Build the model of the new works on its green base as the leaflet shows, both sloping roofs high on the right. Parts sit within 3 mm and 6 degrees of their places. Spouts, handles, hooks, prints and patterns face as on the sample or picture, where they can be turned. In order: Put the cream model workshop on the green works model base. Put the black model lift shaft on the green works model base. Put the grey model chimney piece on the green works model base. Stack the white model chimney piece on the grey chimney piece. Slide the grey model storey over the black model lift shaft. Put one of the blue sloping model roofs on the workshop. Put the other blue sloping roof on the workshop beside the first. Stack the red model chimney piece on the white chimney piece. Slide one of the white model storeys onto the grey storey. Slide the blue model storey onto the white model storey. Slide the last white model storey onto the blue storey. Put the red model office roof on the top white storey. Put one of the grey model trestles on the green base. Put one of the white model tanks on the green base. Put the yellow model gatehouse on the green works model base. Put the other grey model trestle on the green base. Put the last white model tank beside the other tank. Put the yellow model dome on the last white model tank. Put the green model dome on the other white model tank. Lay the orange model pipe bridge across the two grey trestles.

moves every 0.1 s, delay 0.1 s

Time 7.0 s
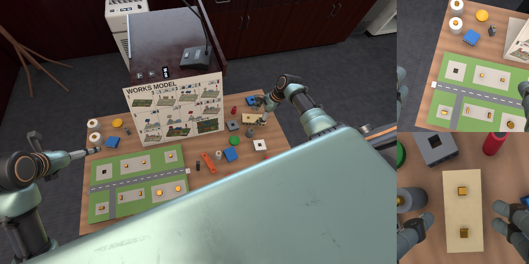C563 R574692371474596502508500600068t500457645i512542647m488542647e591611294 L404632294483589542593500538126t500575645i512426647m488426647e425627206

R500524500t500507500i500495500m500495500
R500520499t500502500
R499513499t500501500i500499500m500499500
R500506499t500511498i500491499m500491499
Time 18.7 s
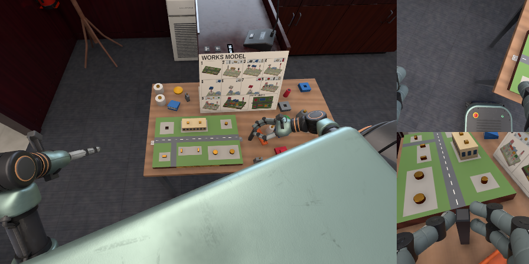C563 R568685345419556515519501598015t500483645i512516646m488516646e611604271 L404632294483589542593500538126t500575645i512426647m488426647e425627206

R500509498t500511497i500491498m500491498
Rt500520491i500484494m500484494
R500499499t500499500i500499500m500499500
Rt500507497i500494498m500494498
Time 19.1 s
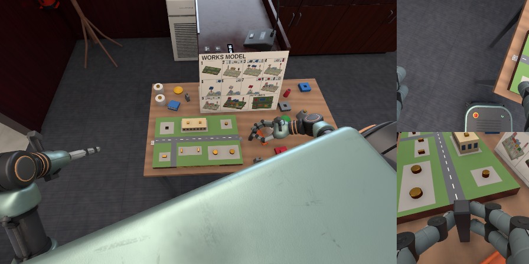C563 R568689345419557515519500598011t500486644i512514646m488514646e607607273 L404632294483589542593500538126t500575645i512426647m488426647e425627206

Rt500515493i500488495m500487495
Rt500521490i500484493m500484493
hold
Rt500519491m500484493
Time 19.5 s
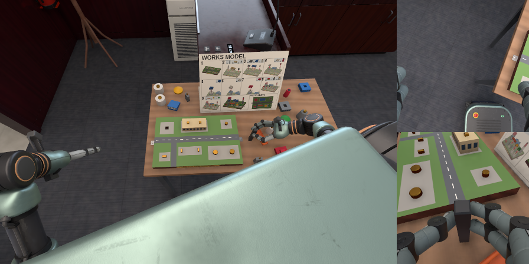C563 R568689345419557515519500598010t500486644i512514646m488514646e607607273 L404632294483589542593500538126t500575645i512426647m488426647e425627206

hold
R501499499i500485494
Rt500518492m500485494
R500499499
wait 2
R500494499t500517492i500486494
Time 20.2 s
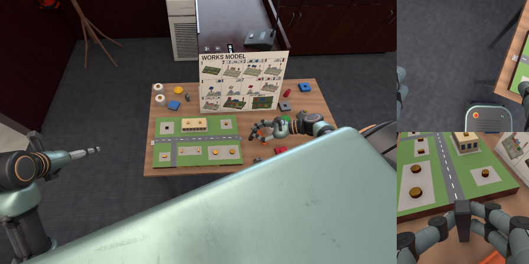C563 R568689345419557515519500598010t500486644i512514646m488514646e607607273 L404632294483589542593500538126t500575645i512426647m488426647e425627206

R498488499
R491485500500498500500
R481484502500497500500
R468481504500497500500
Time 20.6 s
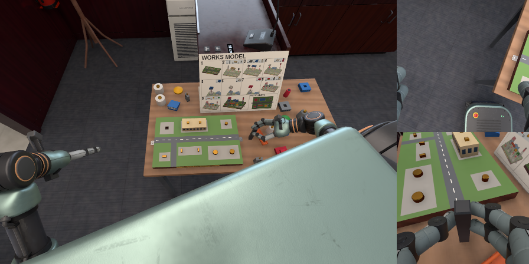C563 R566685345419557514518501598010t500486644i512514646m488514646e610605272 L404632294483589542593500538126t500575645i512426647m488426647e425627206

R457476506500496501500
R450475507500496501500
R445474508500496500500
R443476507500496500500
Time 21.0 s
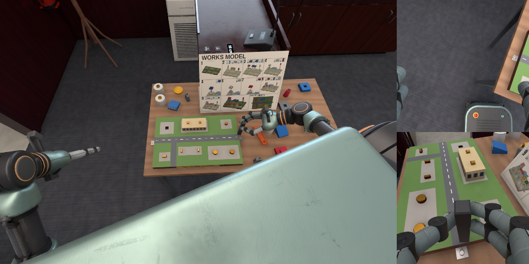C563 R549676348418557510513501599010t500486644i512514646m488514646e608607272 L404632294483589542593500538126t500575645i512426647m488426647e425627206

R442479507500496501500
R441483507500496501500
R441487507501496500500
R439492507501496500500
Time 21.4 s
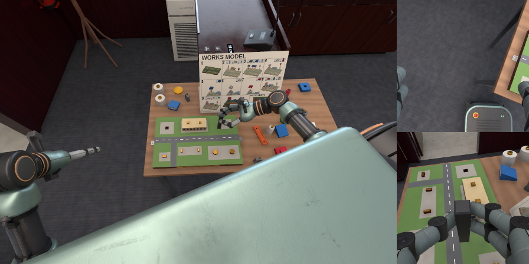C563 R527668351417556506507501600010t500486644i512514646m488514646e595616275 L404632294483589542593500538126t500575645i512426647m488426647e425627206

R438497507500496500500
R440502506500497500500
R440507506501497500500
R443513506
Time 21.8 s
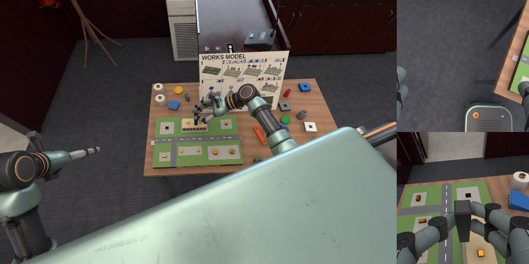C563 R496666355417556500501501600010t500486644i512514646m488514646e571625280 L404632294483589542593500538126t500575645i512426647m488426647e425627206

R443518505500498499500
R451521504500498499500
R459521504
R472517502501499499500
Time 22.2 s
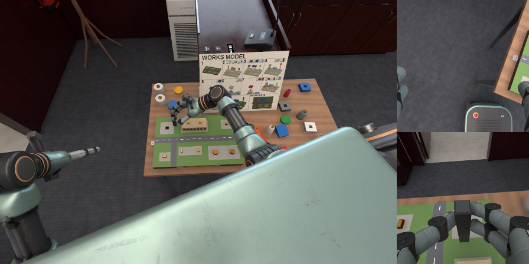C563 R472674358417556497497501600010t500486644i512514646m488514646e548624287 L405632294483589542593500538126t500575645i512426647m488426647e426627206

R483513500
R494506500
R500501499500500500500
hold
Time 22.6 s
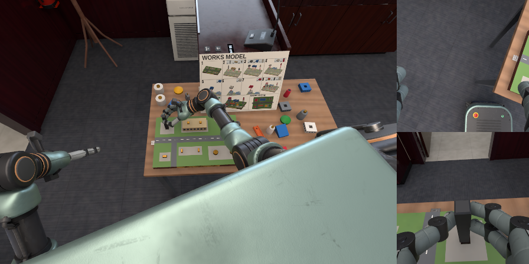C563 R463680359418557497496500600010t500486644i512514646m488514646e540621291 L405632293483589542593500538126t500575645i512426647m488426647e426627205

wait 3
R501499500
hold
R501499500
hold
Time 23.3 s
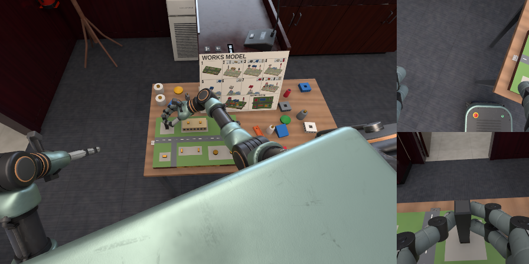C563 R463680359418557497496500600010t500486644i512514646m488514646e540621291 L405632294483589542593500538126t500575645i512426647m488426647e425627206

hold
hold
R500502498501502500500
R500505498502503500500
R500507498
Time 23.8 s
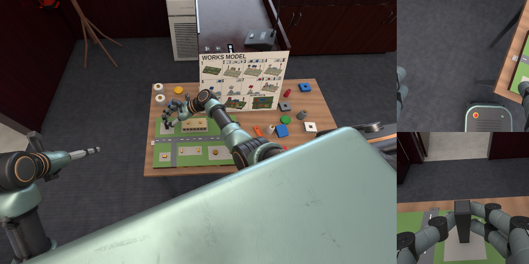C563 R463681359418557499498499600010t500486644i512514646m488514646e540621290 L405632294483589542593500538126t500575645i512426647m488426647e425627205

R500507498
R500508499
R501509499
R501505499
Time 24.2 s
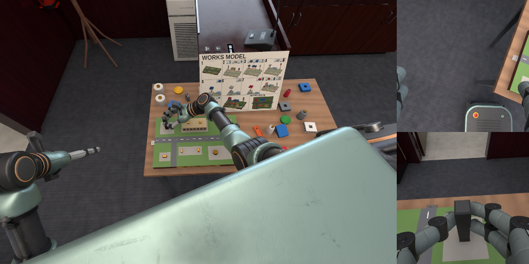C563 R463685359418557500498498600010t500486644i512514646m488514646e540621291 L405632294483589542593500538126t500575645i512426647m488426647e425627206

hold
hold
Rt500512495i500489496m500489495
R501498499t500504499i500496499m500496499
Rt500499500i500501500m500501500
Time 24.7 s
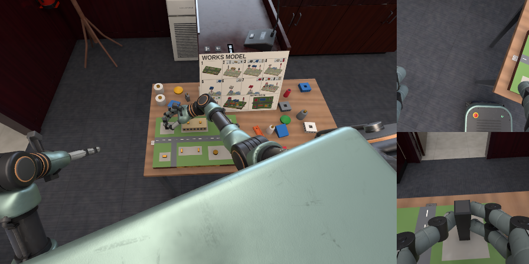C563 R463686358418557500498498600010t500486644i512514646m488514646e540621291 L405632294483589542593500538126t500575645i512426647m488426647e425627206

Rt500498500i500502500m500502500
Rt500497500i500503500m500503500
Rt500496500i500504500m500504500
Rt500494500i500505500m500506500
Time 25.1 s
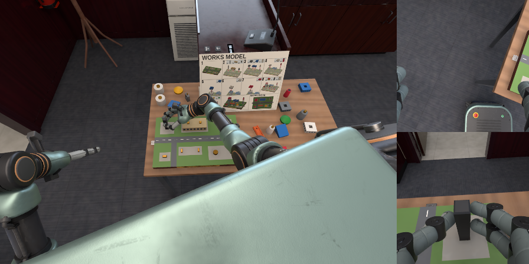C563 R463686358418557500498498600016t500483645i512516646m488516646e540621291 L405632294483589542593500538126t500575645i512426647m488426647e425627206

Ri500505500
hold
R500497500 L501499500t500496500i500504500m500504500
R500490500 L502499508499503500500t500488500i500512500m500512500
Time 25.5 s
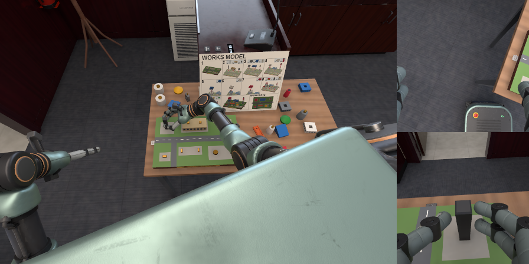C563 R463686358418557500498498600027t500478645i512521646m488521646e540621291 L405632294483589542593500538126t500575645i512426647m488426647e425627206

R501482499 L504499519498507501500t500488500i500512500m500512500
R501475499 L506499533496514503500t500490500i500511500m500511500
R502472499 L509498543495521504500t500493500i500511500m500511500
R504477500500500499500 L510498543494524504500t500494500i500511500m500511500
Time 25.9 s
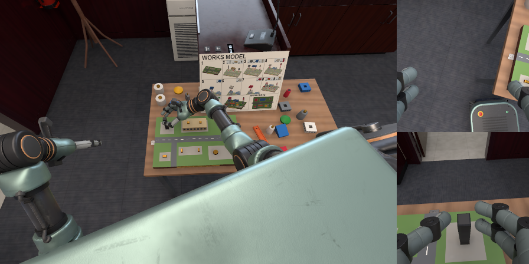C563 R463677359418557500499498600027t500477645i512522646m488522646e541622289 L406632305487591540597503523105t500562646i512440647m488440647e433629219

R509482499501500497500 L509499538494525505500t500494500i500511500m500511500
R519480498502500496500 L506499528496519504500t500494500i500511500m500511500
R530476497502501494500 L504499518498512503500t500493500i500511500m500511500
R540471495503502492500 L503498509t500492500i500511500m500511500
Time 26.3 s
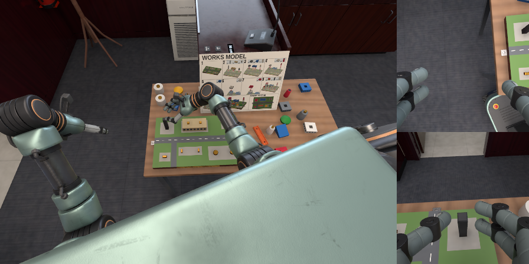C563 R470669358421562502499496600027t500477645i512522646m488522646e544624284 L410632319494593536599510490085t500555646i512453647m488453647e439625238

R547468493504503490500 Lt500492500i500505500m500505500
R550467491505505488500 Lt500491500i500505500m500505500
R549469489506507486500 L500500498500500500500t500491500i500504500m500504500
R548470485507508483500 L500500499t500491500
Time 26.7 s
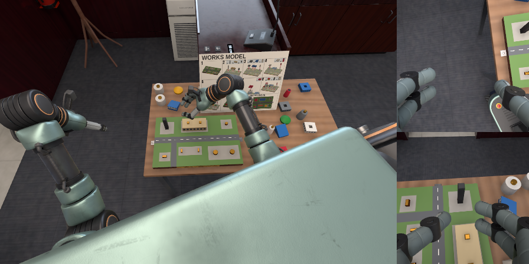C563 R490655356433574511505489599027t500477645i512522646m488522646e558627278 L410632322494593536599511488067t500545646i512461647m488461647e440624242

R547470482508509481500 Lt500499499i500505499m500505499
R546470480509510480500 Lt500492498i500510498m500510498
R546470479510511479500 Lt500497500i500502500m500502500
R542473482509510481500 Lt500498500i500498500m500498500
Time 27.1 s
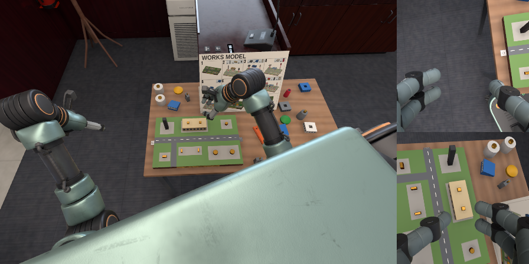C563 R512642348460587530514474595027t500477645i512522646m488522646e570627270 L410632322494593536599511487053t500538645i512468646m488468646e440624242

R536476486507508485500 Li500495501m500495501
R527481491505506490500
R518488495503503494500
R509494498501501497500
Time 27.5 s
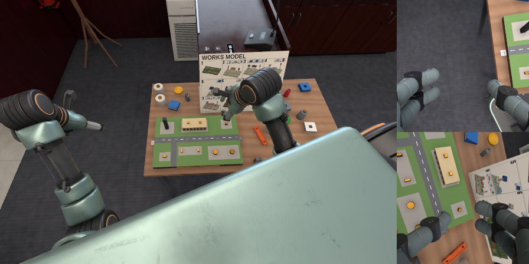C563 R525634344480589541518462591027t500477645i512522646m488522646e575626266 L410632322494593536599511487056t500537645i512465647m488465647e440624242

hold
hold
hold
L500499498
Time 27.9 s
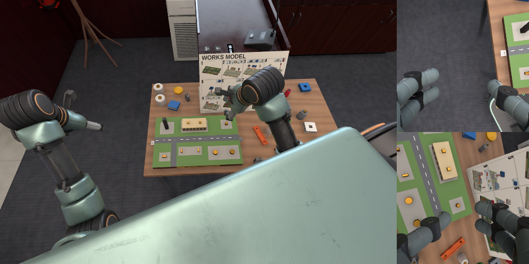C563 R528632343482589542518461590027t500477645i512522646m488522646e577626266 L410632322494593536599511487056t500538645i512464647m488464647e440624242

hold
hold
R500499498
hold
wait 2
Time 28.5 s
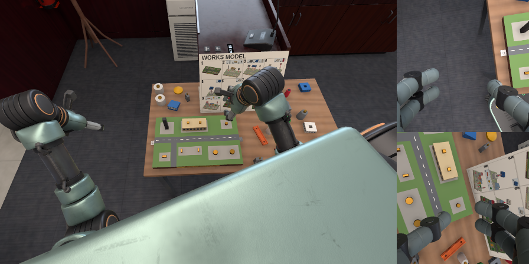C563 R528632343482589542518461590027t500477645i512522646m488522646e577626266 L410632322494593536599511487056t500538645i512464647m488464647e440624242

B500498499
B500493495
B501485489
B501477483
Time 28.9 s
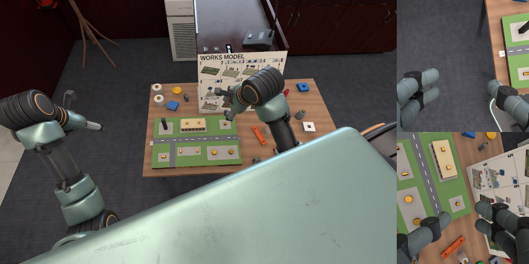C563 R528632343483589542517461590027t500477645i512522646m488522646e577626267 L411632322495593536599510487056t500538645i512464647m488464647e440624242

B501469478
B501462473
R504500500500500500500 B502455469
B501450464
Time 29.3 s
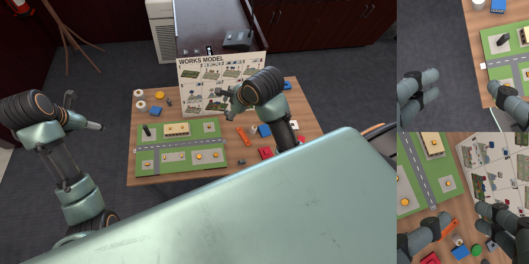C563 R528632343483589542517461590027t500477645i512522646m488522646e575626266 L410632322495593536599511487056t500538645i512464647m488464647e438624240

B501444460
B501441457
B501437454
B500434452
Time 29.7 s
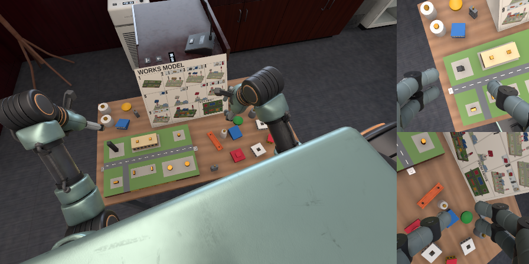C563 R528632343483589542517461590027t500477645i512522646m488522646e573626266 L410632322495593536599511487056t500538645i512464647m488464647e437624239

B500432451
B501431450
B501429448
B500430449
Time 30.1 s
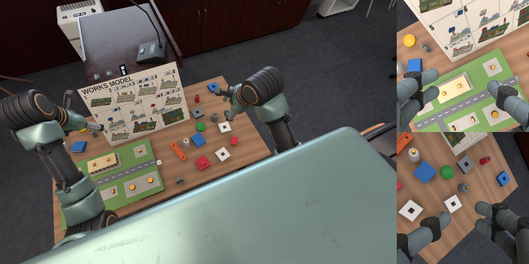C563 R528632343483589542517461590027t500477645i512522646m488522646e572626266 L410632321494593536599511487056t500538645i512464647m488464647e436624239

B500431451
B501435453
B501437454
B501442458
